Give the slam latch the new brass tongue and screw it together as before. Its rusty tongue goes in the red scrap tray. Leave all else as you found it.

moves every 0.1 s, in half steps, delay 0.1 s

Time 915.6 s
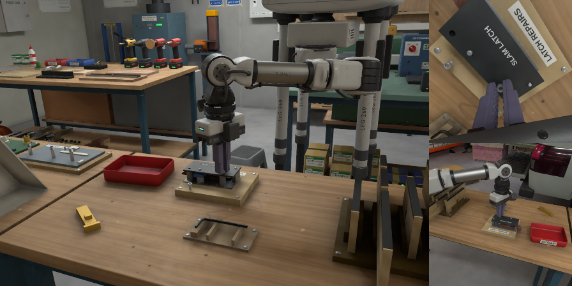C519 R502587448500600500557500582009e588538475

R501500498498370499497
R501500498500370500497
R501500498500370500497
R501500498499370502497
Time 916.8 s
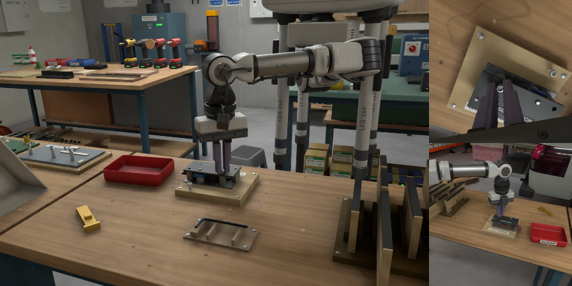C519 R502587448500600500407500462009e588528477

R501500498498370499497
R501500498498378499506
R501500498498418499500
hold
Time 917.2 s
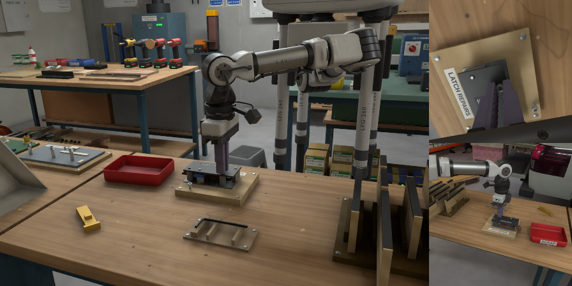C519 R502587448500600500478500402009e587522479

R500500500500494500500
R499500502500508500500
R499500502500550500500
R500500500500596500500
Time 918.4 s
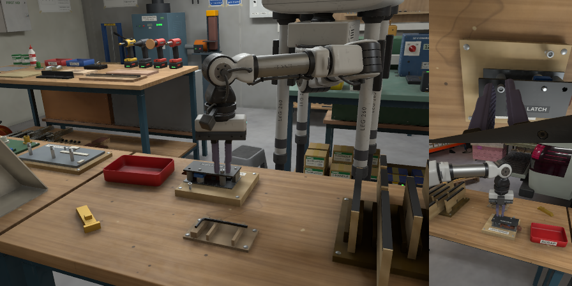C519 R502587447500600500406500534015e588531476

R500502500500630500500
R500500500501632498500e501524496
R500500500501630498500
R500502500500630500500
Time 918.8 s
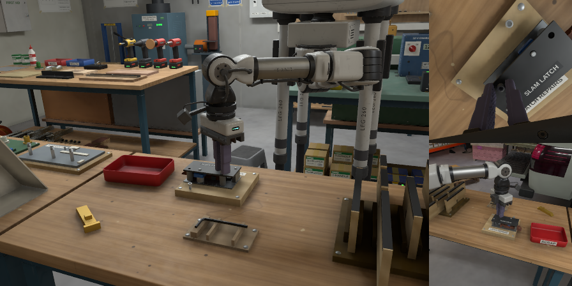C519 R502587447500600500457500590015e588534476

R500500500500630500500
R500500500500630500500
R500500500501630498500
R500500500501632498500
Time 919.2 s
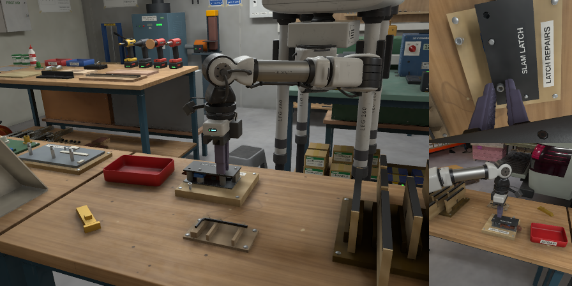C519 R502587447500600500553500585015e588538475

R500500500500632500500
R500500500500630500500
R500500500500630500500
R500500500501630498500
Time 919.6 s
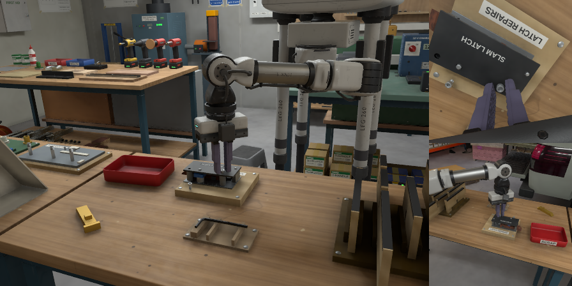C519 R502587447500600500599500511015e588540475

R500500500501630498500
R500500500500622500492
R500500500500582500500
hold
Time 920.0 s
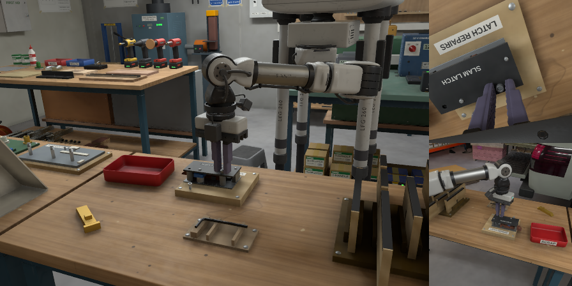C519 R502587447500600500579500439015e587541474

hold
hold
hold
R500500500500500500496
hold
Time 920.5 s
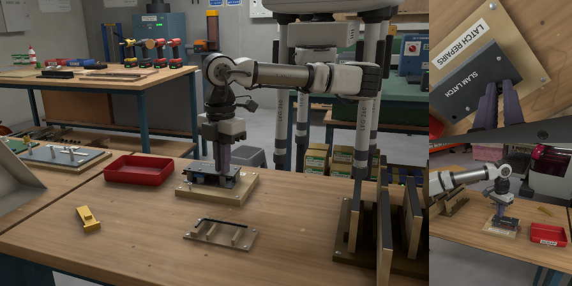C519 R502587448500600500569500427008e587542474

hold
R501500498500450500500
R501500498500400500500
R501500498500372500500e500498500
R501500498497370500500
R501500498497370500500
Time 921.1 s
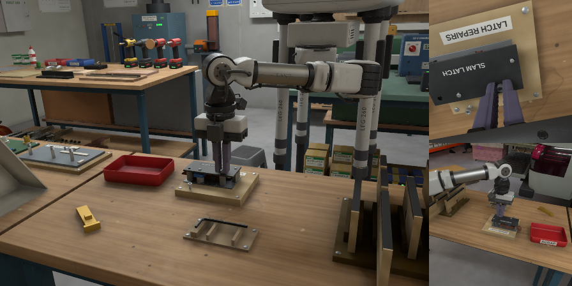C519 R502587448500600500599500484008e587541474

R501500498500370500500
R501500498500370500500
R501500498500368500500
R501500498498368499500
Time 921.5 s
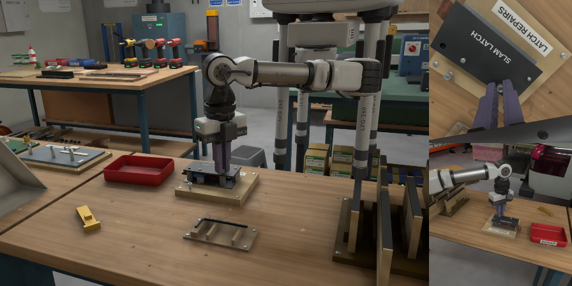C519 R502587448500600500575500567008e588538475

R501500498498370499500
R501500498497370500500
R501500498497370500500
R501500498499370502500
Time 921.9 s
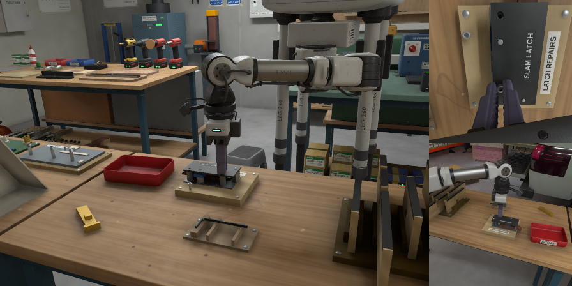C519 R502587448500600500506500600008e588536475

R501500498500370500500
R501500498500368500500
R501500498498368499500
R501500498498370499500
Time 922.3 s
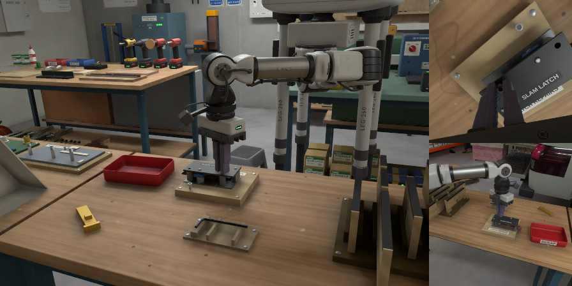C519 R502587447500600500418500558008e588532476

R501500498498370499500
R501500498497370500500
R500500500497370500500
R500500500500370500500e498482506
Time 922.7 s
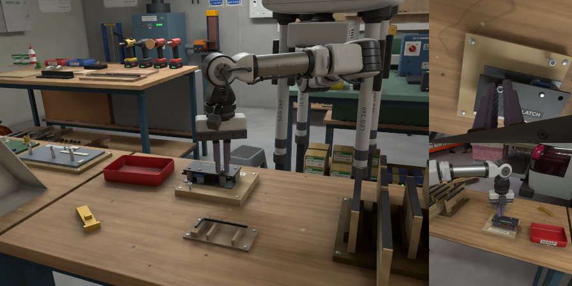C519 R502587447500600500401500483008e588529477

R500500500500370500500
R500500500500370500500
R501500498499378502510
R501500498498418499507
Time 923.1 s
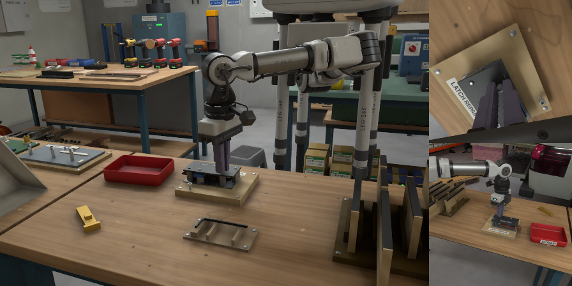C519 R502587448500600500451500413008e587524478

R501500498500464500500
hold
hold
R499500502
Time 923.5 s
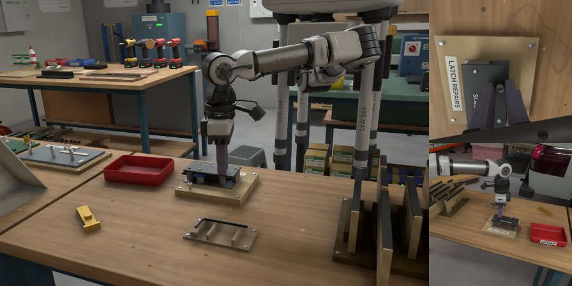C519 R502587447500600500486500401015e587522479

R499500502498510499500
R499500502498550499500
R500500500500596500500
R500500500501624498500
